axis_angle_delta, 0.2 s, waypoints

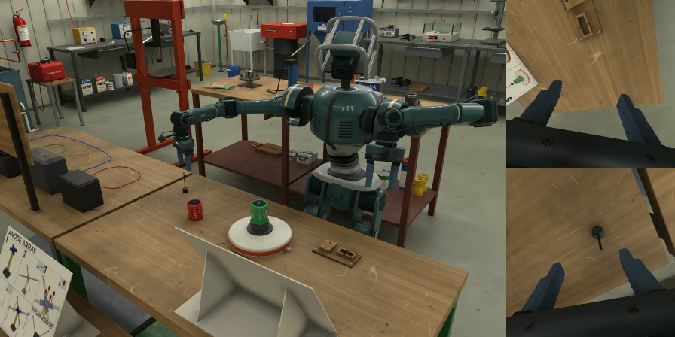R 454 -521 1038, 0 0 -100, -32 -95 0, 72. L 394 324 1168, 32 9 -94, -78 58 -21, 72. Base. Camera 1545 765 1765, -70 -58 -41, -63 78 -3

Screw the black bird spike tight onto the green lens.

right position: 0.1 -1.2 -1.5; rotation: -0.54 -0.84 -0.02 0.3
left position: 0.0 0.0 0.0
base: 0.0 0.0 0.0
